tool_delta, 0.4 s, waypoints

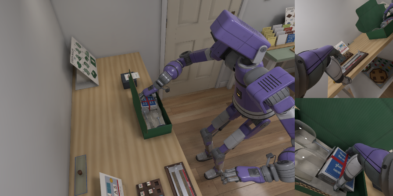R -18 954 905, -10 100 1, -97 -9 -22, 96, tips 15 -14 122, 21 108 123, 4 107 125, -12 107 121. L 362 876 334, -41 91 2, 91 42 -4, 65, tips 15 -7 124, 21 -87 125, 4 -87 126, -13 -88 122. Base. Camera 1820, -2 71 70, 100 2 0

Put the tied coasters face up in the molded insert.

R496492505504495499495t499539504i500480505m499488501r501492502 L500500500500500500499t500500500m500500500r500500500 B500500500
